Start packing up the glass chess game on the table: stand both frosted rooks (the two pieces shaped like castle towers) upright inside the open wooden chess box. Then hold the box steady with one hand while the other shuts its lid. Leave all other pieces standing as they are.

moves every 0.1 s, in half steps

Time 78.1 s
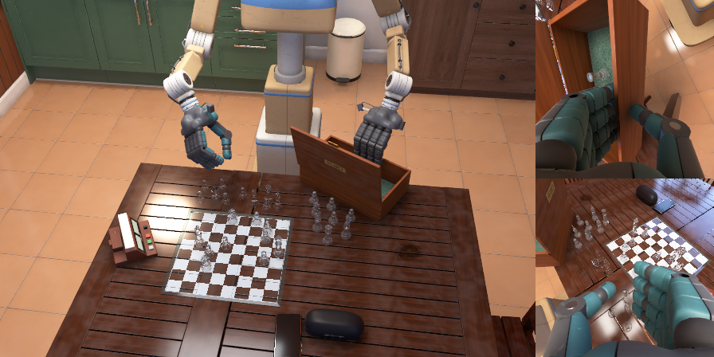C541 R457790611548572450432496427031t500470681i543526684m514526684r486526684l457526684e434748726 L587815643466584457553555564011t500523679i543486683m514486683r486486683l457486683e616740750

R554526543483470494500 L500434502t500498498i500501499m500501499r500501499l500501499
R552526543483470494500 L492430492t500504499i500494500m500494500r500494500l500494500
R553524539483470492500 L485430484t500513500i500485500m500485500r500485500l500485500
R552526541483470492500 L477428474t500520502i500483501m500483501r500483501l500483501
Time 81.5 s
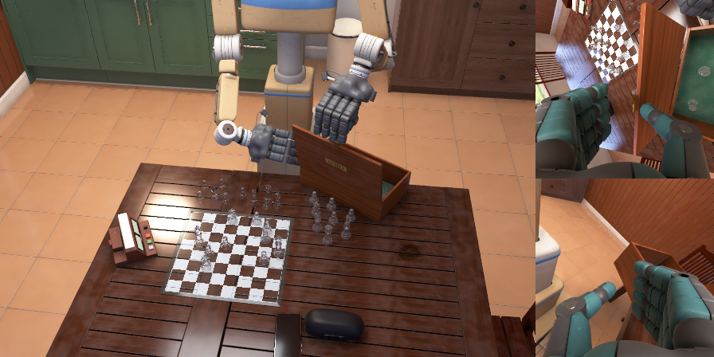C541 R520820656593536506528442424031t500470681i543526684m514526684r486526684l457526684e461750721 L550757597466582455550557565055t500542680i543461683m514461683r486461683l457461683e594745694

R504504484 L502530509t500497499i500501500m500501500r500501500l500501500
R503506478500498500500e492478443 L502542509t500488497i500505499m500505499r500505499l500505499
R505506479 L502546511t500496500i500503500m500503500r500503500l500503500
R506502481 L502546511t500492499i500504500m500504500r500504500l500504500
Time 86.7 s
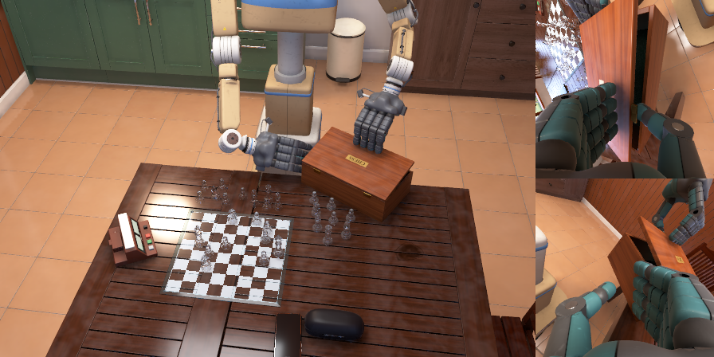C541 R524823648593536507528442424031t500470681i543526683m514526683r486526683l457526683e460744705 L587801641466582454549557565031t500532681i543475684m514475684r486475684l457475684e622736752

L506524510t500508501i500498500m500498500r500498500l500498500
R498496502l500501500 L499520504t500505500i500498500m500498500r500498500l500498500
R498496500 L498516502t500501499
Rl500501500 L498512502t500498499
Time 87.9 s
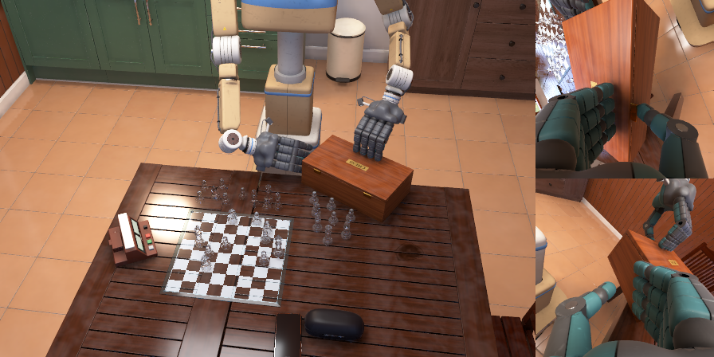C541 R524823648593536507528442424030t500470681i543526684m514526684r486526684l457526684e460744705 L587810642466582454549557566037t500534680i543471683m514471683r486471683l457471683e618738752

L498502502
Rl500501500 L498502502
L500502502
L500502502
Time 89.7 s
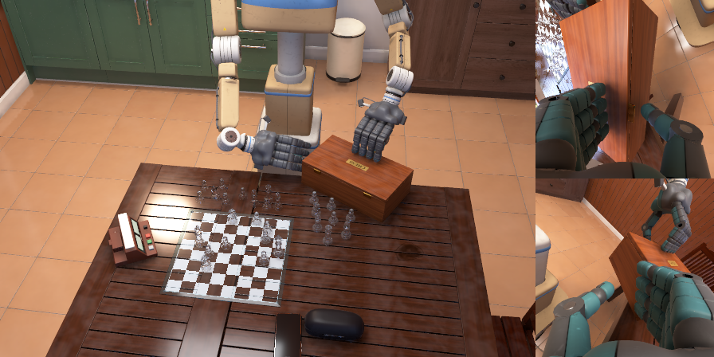C541 R522822649593536507528442424039t500467681i543532684m514532684r486532684l457532684e460745709 L588811643466582454549557566066t500546681i543453684m514453684r486453684l457453684e618738753

R479484520l500501500 L515482524i500492500m500493500r500493500l500493500
R479484520l500499500 L516472522i500498500
R480482518 L506446512503500497500
R480480518 L490426498508502494500
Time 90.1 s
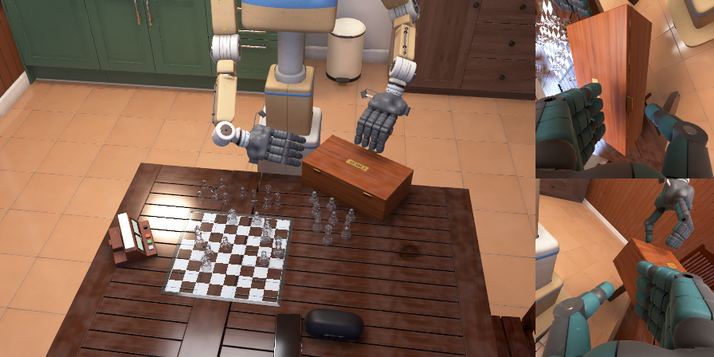C541 R518818653593536507528442424039t500466681i543531684m514531684r486531684l457531684e459748717 L590802646467583455550555566077t500552681i543449684m514449684r486449684l457449684e624733756

R480478516 L468430480517502488500
R480474516 L454448469525502481500
R480468516 L447468463528502478500
R480466516 L446484465530502478500
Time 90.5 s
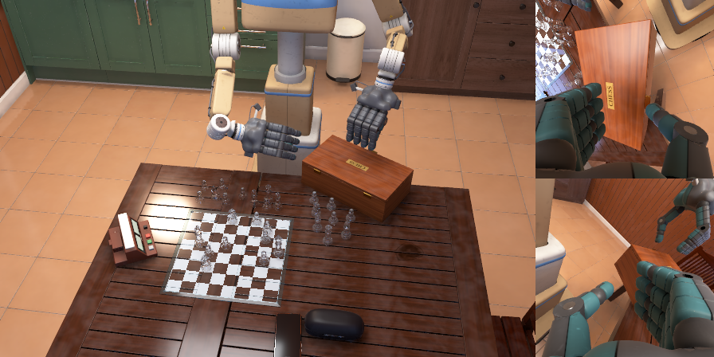C541 R513813656593536507528442424039t500466681i543531684m514531684r486531684l457531684e458750724 L582794640479593471557536574077t500553680i543449684m514449684r486449684l457449684e617742741

R484468517 L446500467529502480500
R486470515 L446512467528502478500
R489474514 L447522470528502478500
R490478510 L449526472525502481500
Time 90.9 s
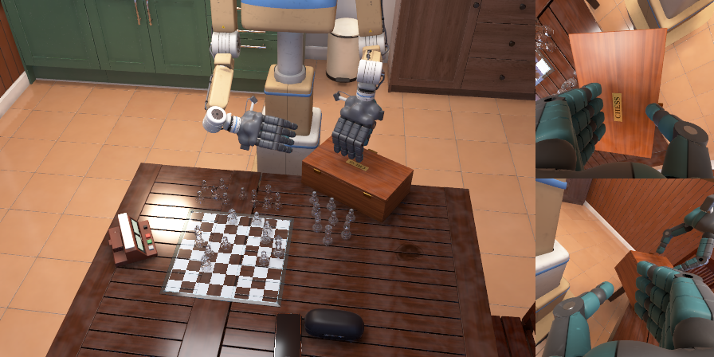C541 R510807659593536507528442424039t500466681i543531684m514531684r486531684l457531684e458751730 L572798633494599492562510578077t500553680i543449684m514449684r486449684l457449684e592751719

R494484509 L460522479520502486500
R497486505 L472514487513502489500
L487506495506502493500
R499496504
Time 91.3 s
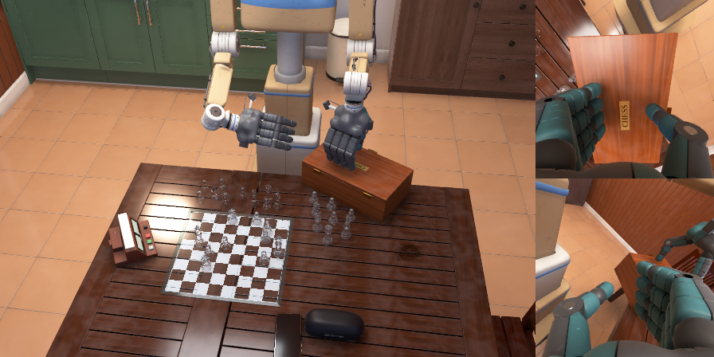C541 R510805660593536507528442424039t500466681i543531684m514531684r486531684l457531684e458752732 L567801630501600500563499578077t500553680i543449684m514449684r486449684l457449684e580751709

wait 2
L498496502
hold
Lt500505500i500497500m500497500r500497500l500497500
Lt500523500i500479500m500479500r500479500l500479500
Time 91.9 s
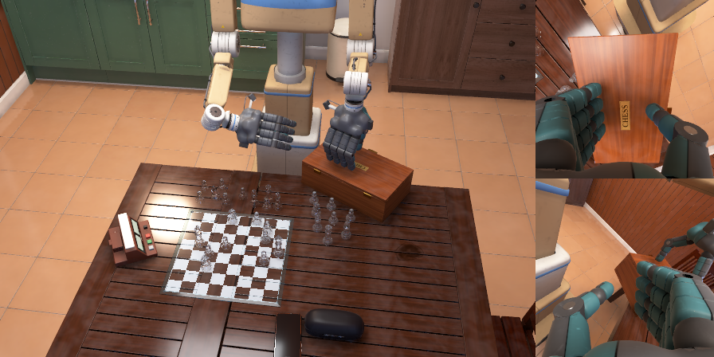C541 R510806660593536507528442424039t500466681i543531684m514531684r486531684l457531684e457751732 L567801630501600500563500578078t500553681i543449684m514449684r486449684l457449684e579751709

Lt500544495i500458496m500458496r500458496l500458496
Lt500559485i500446490m500446490r500446490l500446490
Lt500555480i500451485m500451485r500451485l500451485
Li500464483m500464483r500464483l500464483
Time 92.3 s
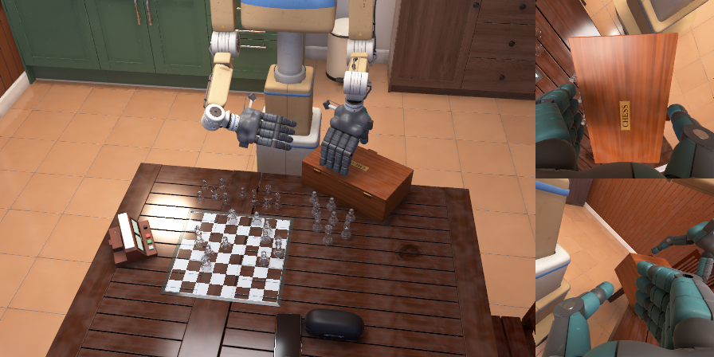C541 R510806660593536507528442424039t500466681i543531684m514531684r486531684l457531684e457751732 L567801630501600500563500578156t500600674i543398677m514398677r486398677l457398677e580751709

Lt500523486i500480488m500480488r500480488l500480488
Lt500512492
hold
L502508502
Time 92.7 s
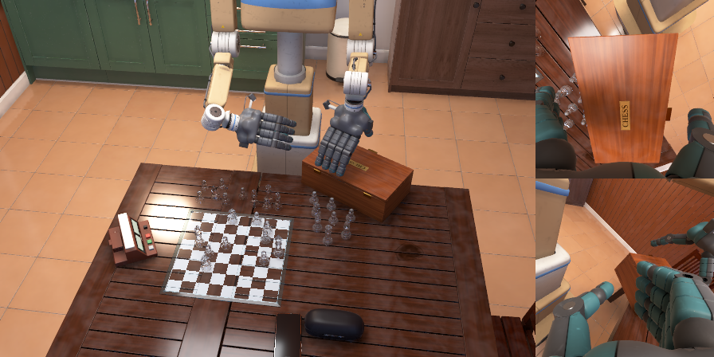C541 R510806660593536507528442424039t500466681i543531684m514531684r486531684l457531684e457751732 L567801630501600500563500578156t500622662i543379666m514379666r486379666l457379666e580751710

L501526504
L503538505
L502540502
L502534502
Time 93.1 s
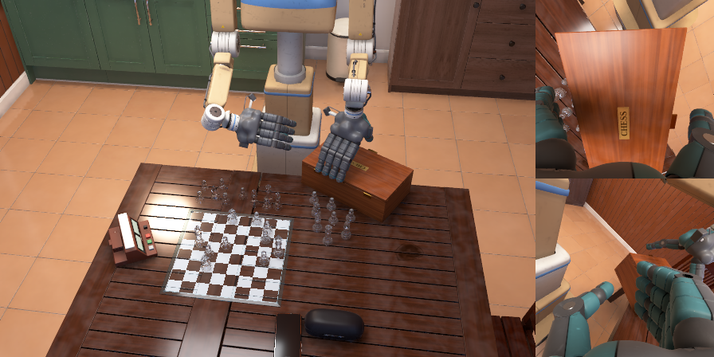C541 R510806660593536507528442424039t500466681i543531684m514531684r486531684l457531684e457752732 L568809630501600500563499578156t500623661i543379666m514379666r486379666l457379666e580751711

L499528504
L499518504
hold
hold
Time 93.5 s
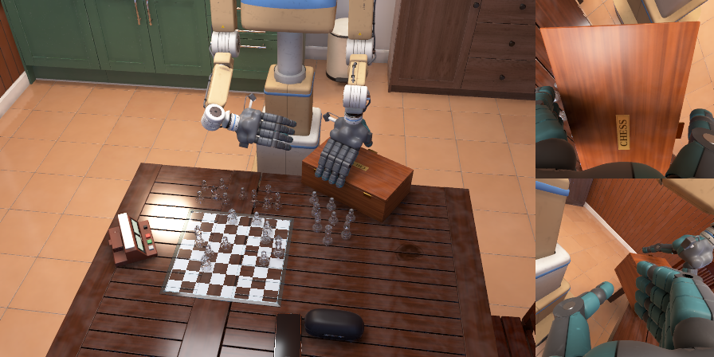C541 R510806660593536507528442424039t500466681i543531684m514531684r486531684l457531684e457752732 L568814631501600500563500578156t500623661i543379666m514379666r486379666l457379666e579751712

Lt500497503i500503502m500503502r500503502l500503502
Lt500495504i500506503m500506503r500506503l500506503
Lt500495504
Lt500496504i500506503m500506503r500506503l500506503
Lt500494505i500505503m500505503r500505503l500505503
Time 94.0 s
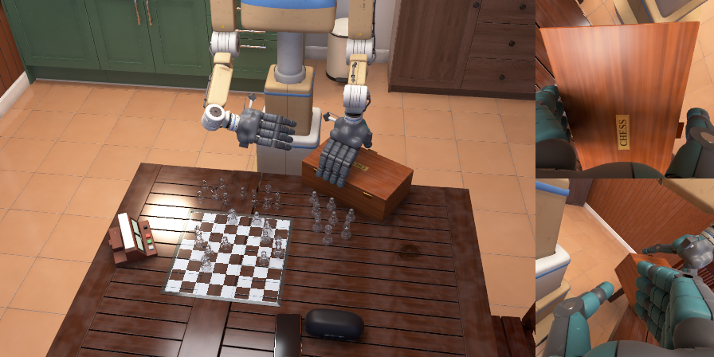C541 R510806660593536507528442424039t500466681i543531684m514531684r486531684l457531684e457751732 L568814631501600500563500578156t500620664i543385669m514385669r486385669l457385669e579751712

Lt500494505i500505504m500505504r500505504l500505504
Lt500493506i500505504m500505504r500505504l500505504
Lt500493505i500499499m500501500r500505504l500505504
Lt500494505m500499499r500507505l500507505
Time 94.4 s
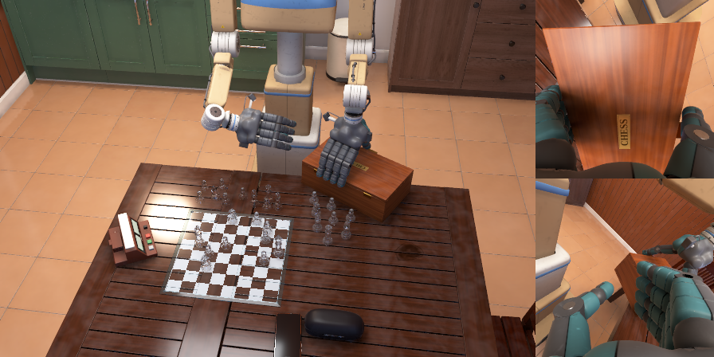C541 R510806660593536507528442424039t500466681i543531684m514531684r486531684l457531684e457751732 L567813630500600500563500578156t500614669i543389672m514389672r486389672l457389672e579751712

Lt500493505r500507505l500507505
Lt500499501
Lr500502501
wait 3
Lt500491505i500504502m500504502r500504502l500504502
hold
Lt500492505
hold
hold
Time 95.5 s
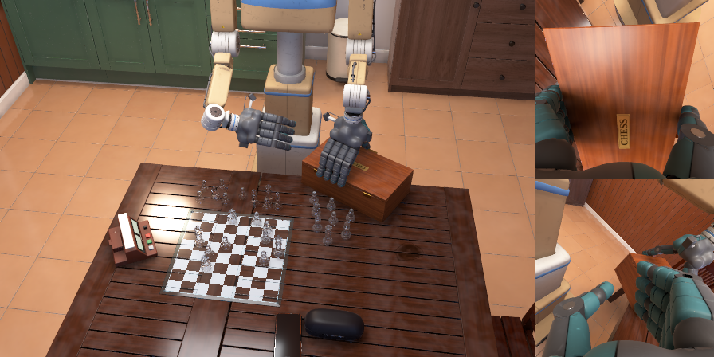C541 R510806660593536507528442424039t500466681i543531684m514531684r486531684l457531684e457751732 L568813630501600500563500578156t500611671i543389672m514389672r486389672l457389672e579751711

L510502500
L521502497500500500500
L537502492500498500500
L550504489500496500500
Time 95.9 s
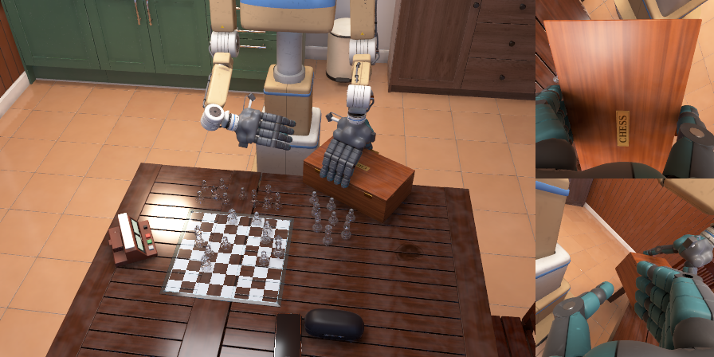C541 R509805660593535507528442424039t500466681i543531684m514531684r486531684l457531684e457751732 L571813629500600500561500579156t500610672i543389672m514389672r486389672l457389672e582751710

L565506484500496500500t500495503i500504503m500504503r500504503l500504503
L576506480500496500500
L583506480500494500500
L583506478500492500500
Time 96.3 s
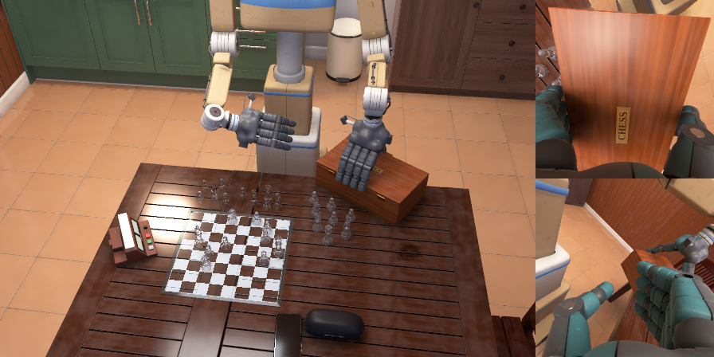C541 R509806660593536507528442424039t500466681i543531684m514531684r486531684l457531684e457751732 L584813625500600500559500581156t500611671i543388672m514388672r486388672l457388672e594748706

L583506478500492500500
L581506477500490500500
L580506475502490500500
L580506471502488498500
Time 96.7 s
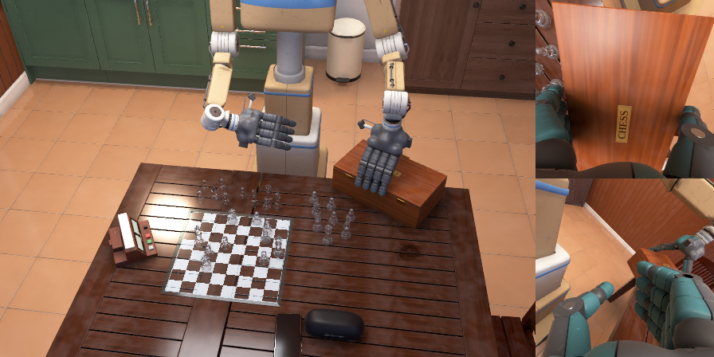C541 R509805660593536507528442424039t500466681i543531684m514531684r486531684l457531684e457751732 L599813619500600500554500584156t500612670i543388672m514388672r486388672l457388672e606744702

L577506468500486500500
L572506465502486500500
L571506457502484498500
L558504452502482500500
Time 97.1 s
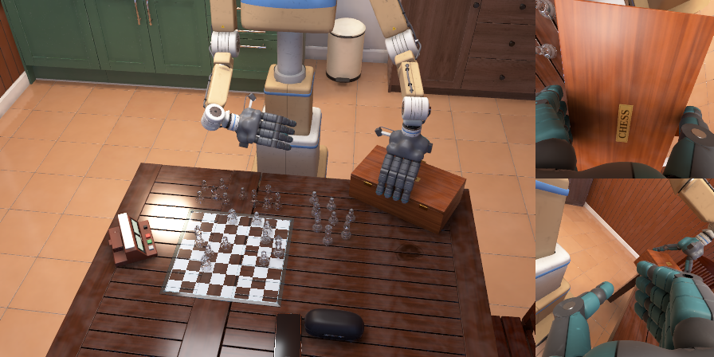C541 R510805660593536507528442424039t500466681i543531684m514531684r486531684l457531684e457751732 L613813611500600500545500589156t500614670i543388672m514388672r486388672l457388672e613738694

L547504447502480500500
L536504442502478500500
L521504443502478500500
L510504449502478500500t500490506i500505502m500505502r500505502l500504502
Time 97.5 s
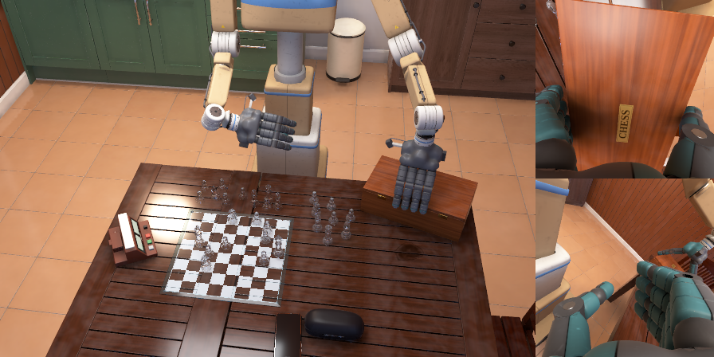C541 R510806660593536507528442424039t500466681i543531684m514531684r486531684l457531684e457751732 L619813598500600500532500595156t500614669i543388672m514388672r486388672l457388672e613731680

L501504461502484500500
L496504474502488500500
L497498487500492500500t500486509l500502501
L498496500
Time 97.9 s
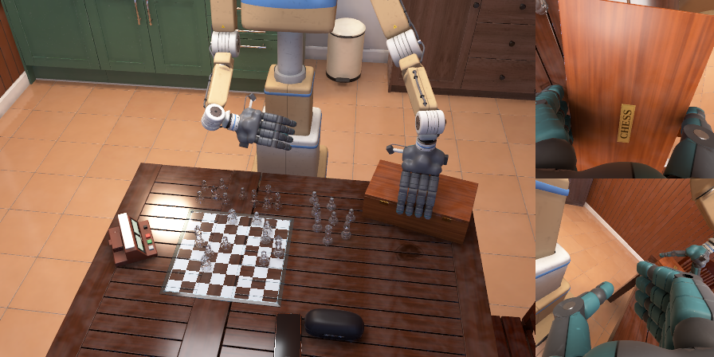C541 R510806660593536507528442424039t500466681i543531684m514531684r486531684l457531684e457751732 L619813594501600500526500597156t500617667i543389672m514389672r486389672l457389672e610728674

hold
L497498503
hold
hold
L497496503500500500500
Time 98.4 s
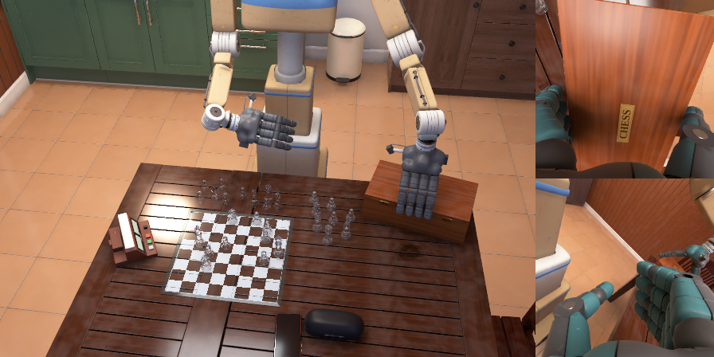C541 R510805660593536507528442424039t500466681i543531684m514531684r486531684l457531684e457752732 L619813595501600501526499597156t500615668i543388672m514388672r486388672l457388672e610728674

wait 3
Lt500490506i500504502m500504502r500504502
Lt500496503i500501501m500501501r500501501l500501501
Lt500501500i500499500m500499500r500499500l500499500
Lt500501499i500499499m500499499r500499499l500499499
Lt500501498i500498498m500498498r500498498l500498498
